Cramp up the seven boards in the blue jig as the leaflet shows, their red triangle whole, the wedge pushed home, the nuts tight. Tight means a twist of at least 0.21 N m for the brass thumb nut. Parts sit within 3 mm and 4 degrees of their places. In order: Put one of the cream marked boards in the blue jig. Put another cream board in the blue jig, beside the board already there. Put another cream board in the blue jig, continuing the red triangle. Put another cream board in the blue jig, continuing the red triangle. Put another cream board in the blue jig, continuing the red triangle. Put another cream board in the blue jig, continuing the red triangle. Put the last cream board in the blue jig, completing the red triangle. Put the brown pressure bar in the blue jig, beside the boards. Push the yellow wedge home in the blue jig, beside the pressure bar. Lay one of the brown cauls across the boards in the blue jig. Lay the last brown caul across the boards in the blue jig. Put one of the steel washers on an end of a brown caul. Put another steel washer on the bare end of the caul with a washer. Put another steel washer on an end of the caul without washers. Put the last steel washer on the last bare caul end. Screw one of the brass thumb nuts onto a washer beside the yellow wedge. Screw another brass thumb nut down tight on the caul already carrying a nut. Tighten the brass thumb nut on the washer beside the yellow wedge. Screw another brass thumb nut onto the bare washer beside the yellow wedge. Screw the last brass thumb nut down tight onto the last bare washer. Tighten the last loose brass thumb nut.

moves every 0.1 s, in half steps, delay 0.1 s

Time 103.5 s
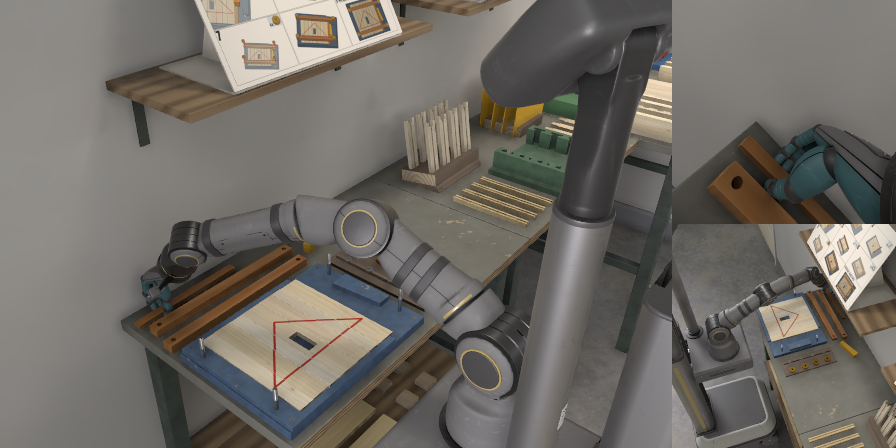C532 R416699492500600500424500566018t512523605i518554605m504555605e512633459

Rt500502499i500499500m500495500
Rt501508498i500496499m500499500
Rt502515495i499492497m500497498
Rt502521493i499489496m500496497
Rt502519494m500495498
R501484502
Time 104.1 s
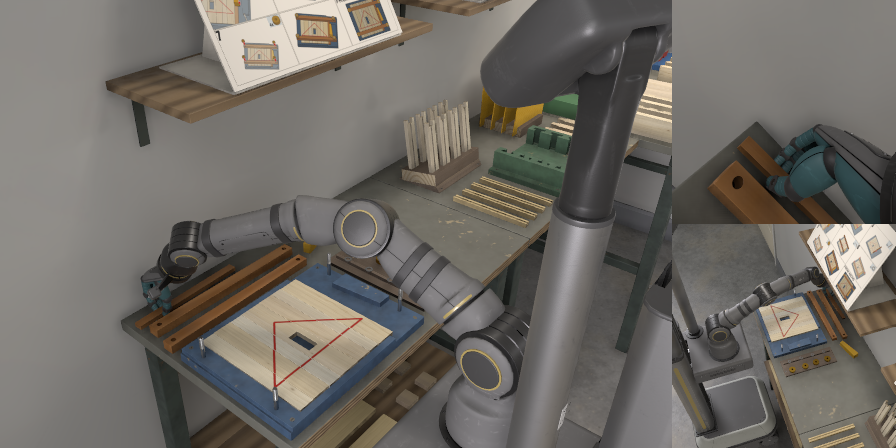C532 R416699492500600500424500566013t512527604i517552605m503553605e512633459

R501454502
R505416504500498500500i500489496m500494498
R515384510500496500500
R537378522500486500500
R565390543500474500500
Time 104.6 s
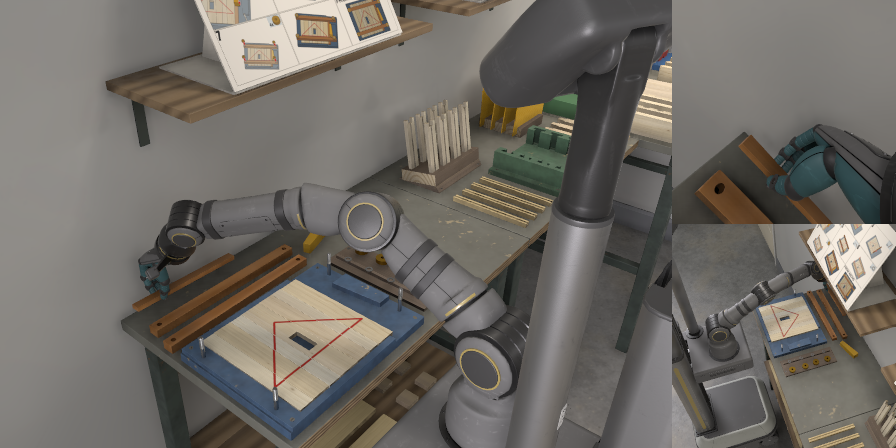C532 R417687493500600500424500565013t513527605i518552605m503553605e513630459

R593420558500460500500e597454549
R612452570499452498500e611470561
R620476575499448498500e615488567
R621490577500448500500e611506564
R618496572500448500500
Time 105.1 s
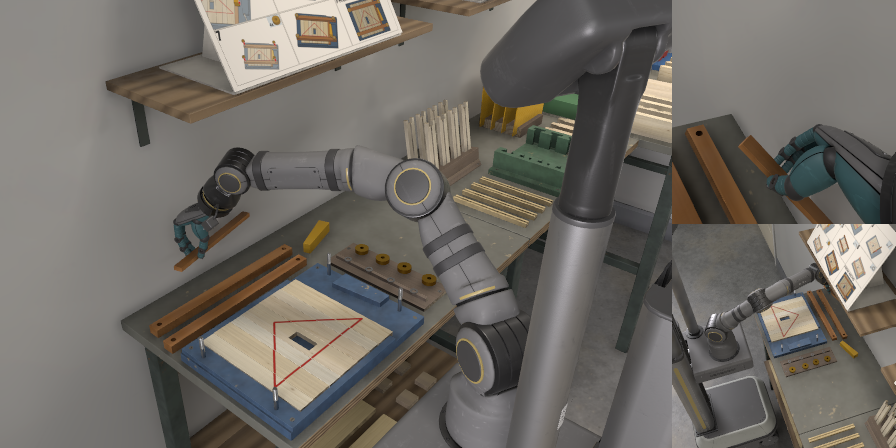C532 R435673505500600500409500541013t513527605i518552605m503553605e531622467

R619500566500448500500
R619500555497446499500
R622502541497446499500
R623500526497446499500
R625500509500446500500
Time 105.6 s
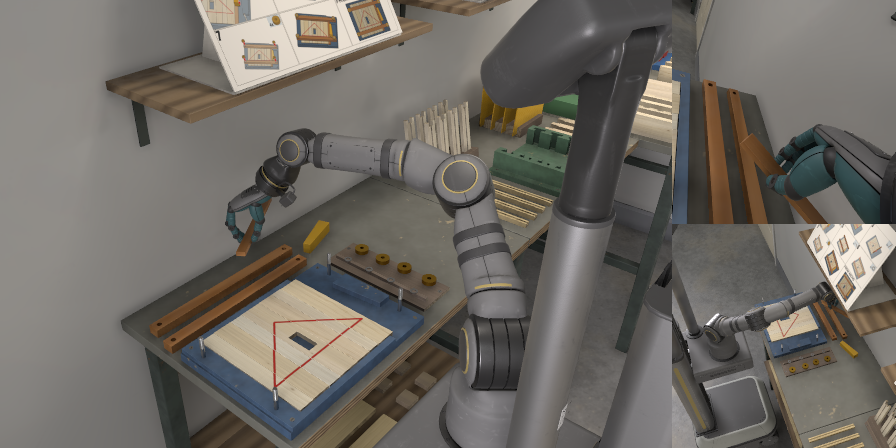C532 R461673517500600500400500503013t513527605i518552605m503553605e554627478

R623500491500446500500
R623500475500448500500e593518503
R618502460497448499500
R613502444497448499500
R608502431497446499500
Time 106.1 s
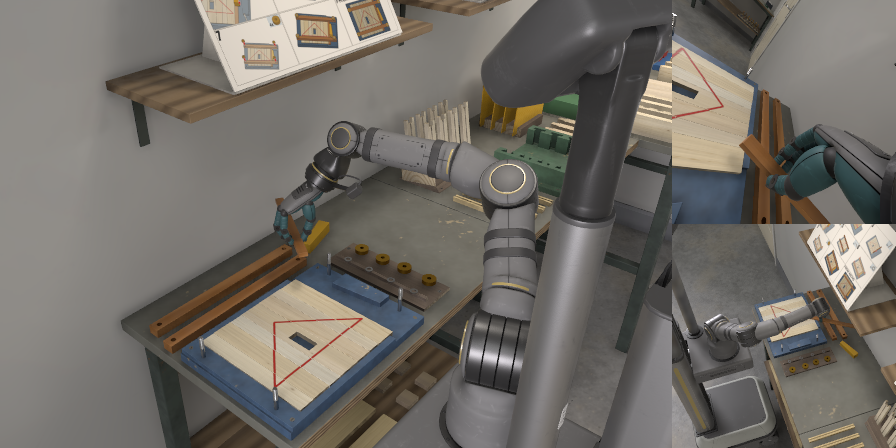C532 R483673513499600501404500471013t513527605i518552605m503553605e569629479

R606500420499446498500t500517494m501494497
R604502412499446498500
R607502406499446498500e583514464
R604514405497448499500
R600530410497450499500
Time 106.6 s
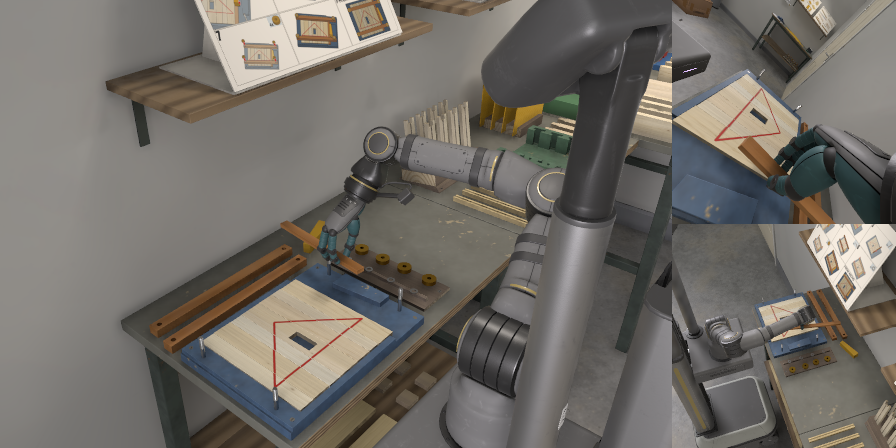C532 R504673497499600501421500439013t512527604i518552605m504553605e586630473

R583552425497458499500
R559568446499468498500
R534572468499480498500
R516564484
R506546494t503517494
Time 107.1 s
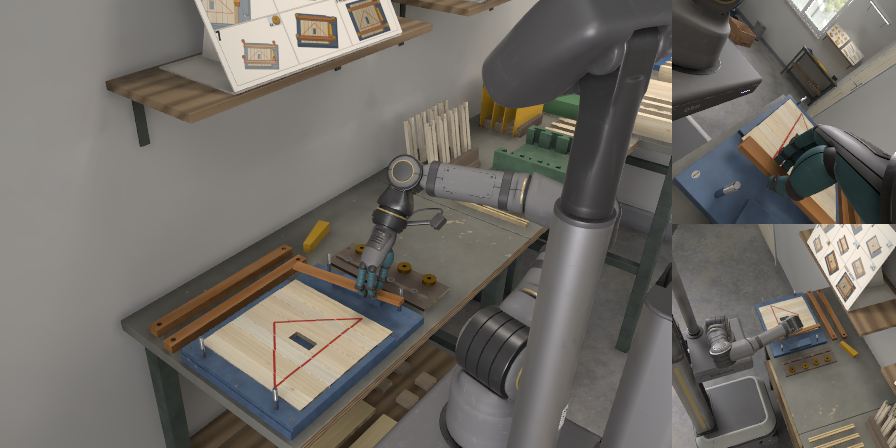C532 R518684485500600501438500422013t512527604i518552605m504553605e598636468

hold
R500512500
hold
hold
hold
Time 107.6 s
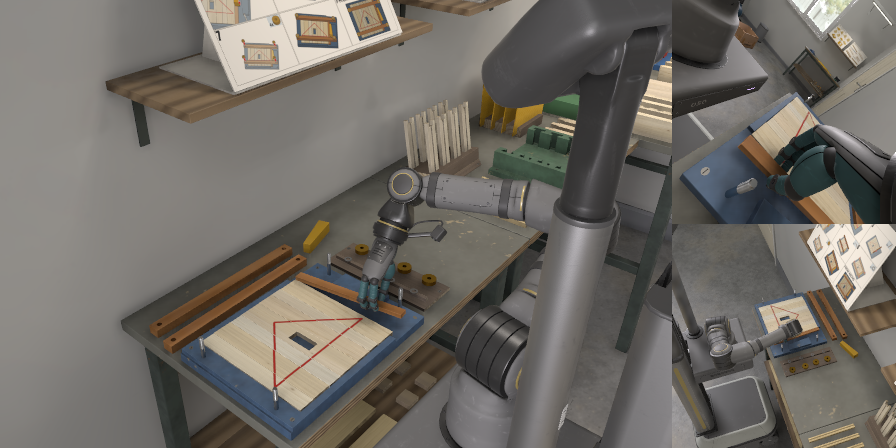C532 R518689484500600500438500421013t513527605i518552605m504553605e599638468

hold
hold
hold
hold
R497500499
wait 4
R501508502
R503518501
R503524501
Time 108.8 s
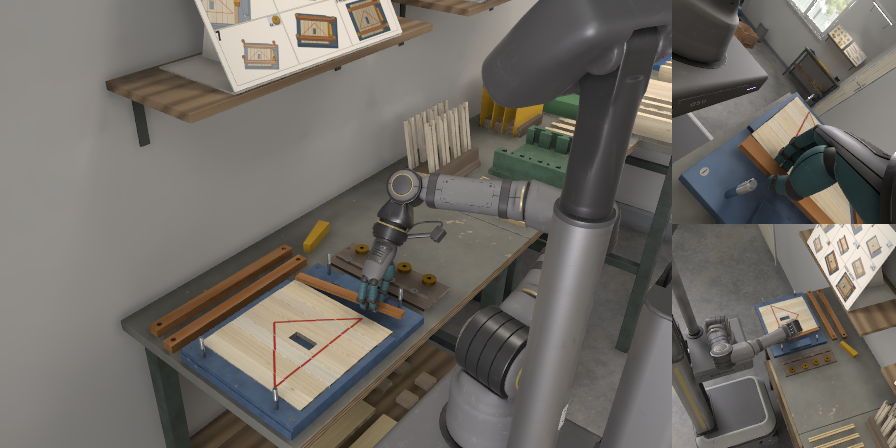C532 R518690484500600500438500421013t513527605i518552605m504553605e599638468

R503524501
R501518502
R498514501
R498508501
hold
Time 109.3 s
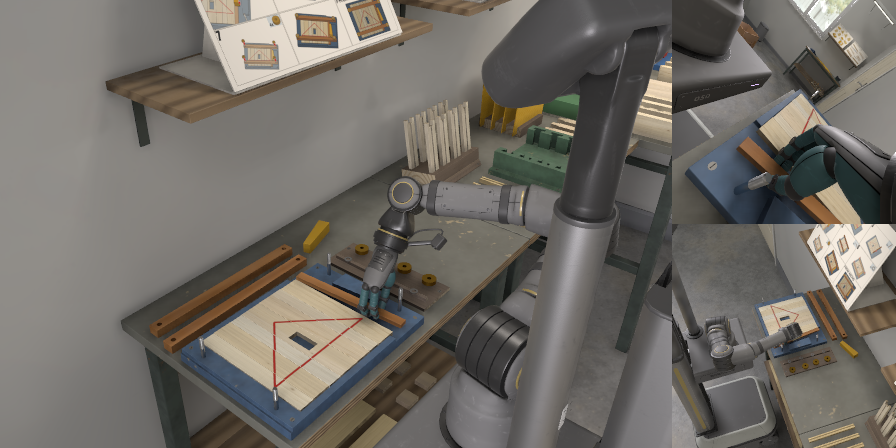C532 R518694485500600500438500421013t513527605i518552605m504553605e599639469

R500502500
R500502500
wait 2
R500500500499498498500t501509497i499494498m500497498
Rt500501500i500499500m500500501
Rt500499500i500501500m500501500
R498498501498500501500t500499500i500502500m500502500
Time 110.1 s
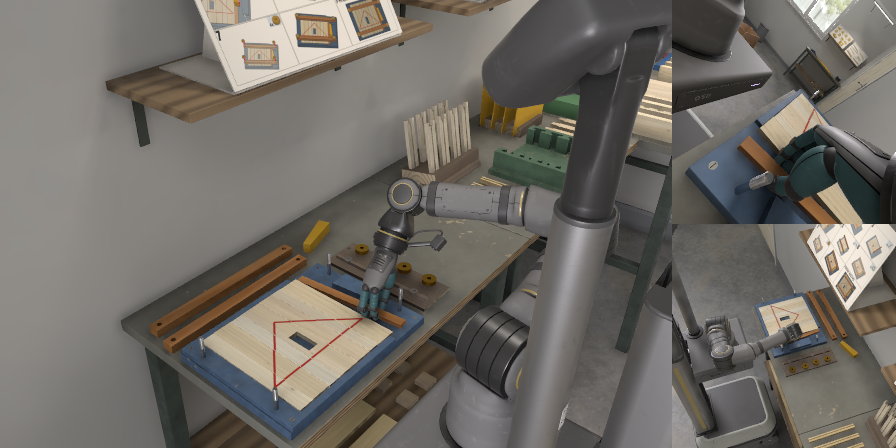C532 R518694484500600500439500421014t513526605i518552605m504553605e599640469

R499496503491500508500t500499500i500502500m500503500
R501494502482500517500t500498500i500503500m500504500
R502494503476500522500m500504500
R502494503472500524500t500498500m500501500
R499494503470500525500m500499500
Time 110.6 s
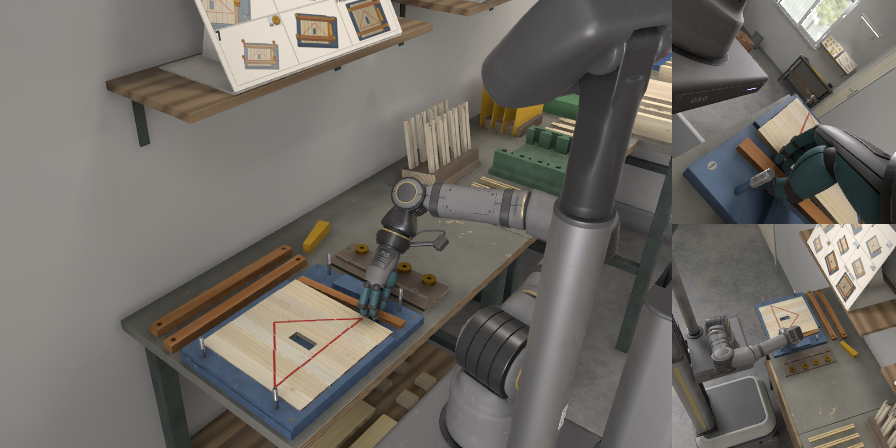C532 R518693484492599491440488421021t512523605i518556605m504558605e601645470

R498494501472500524500
R493496492479500520500
R487498487
R485500483
R484500484
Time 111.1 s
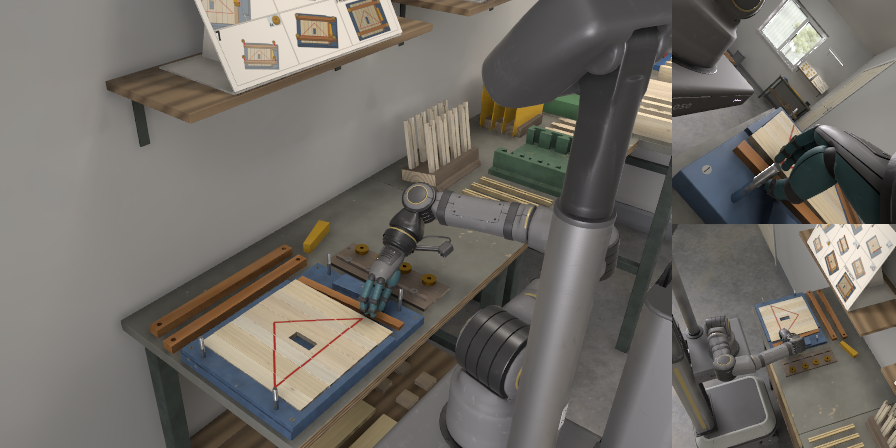C532 R517692483479595476443468425022t512522605i518556605m504556605e602651470

R488500488e498508504
R490500492
hold
hold
Rt500501499
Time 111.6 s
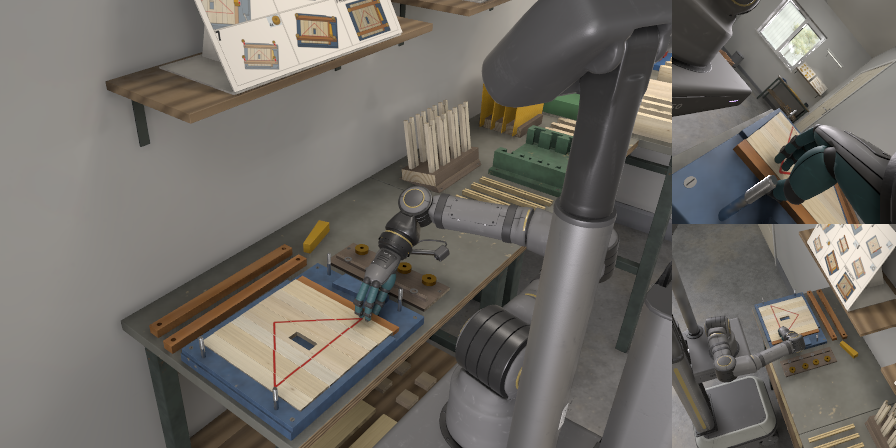C532 R515692481479595476443468425023t512521605i518556605m504556605e602652471

Rt501502499
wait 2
R501496502t500503500
R502488503
R502464503
R501440502t500503499
R498422501t500500499
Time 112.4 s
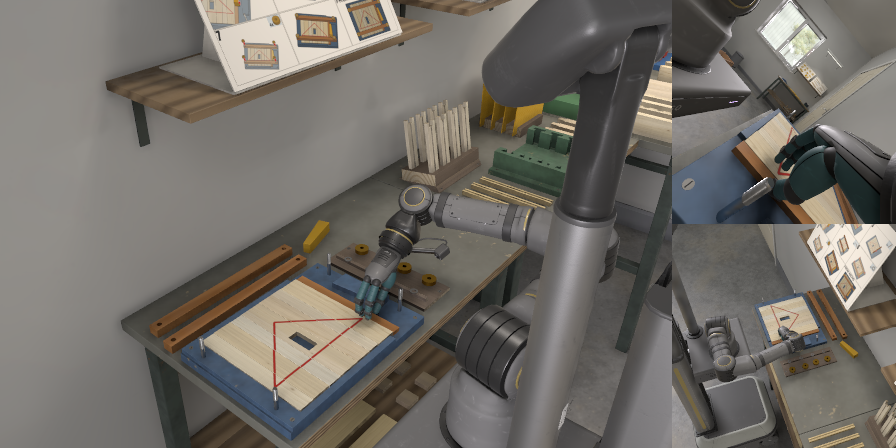C532 R516689481479595476443468425021t513523604i518556605m504556605e602651470

R500422500t500499500
R500442500
hold
R498488501
hold
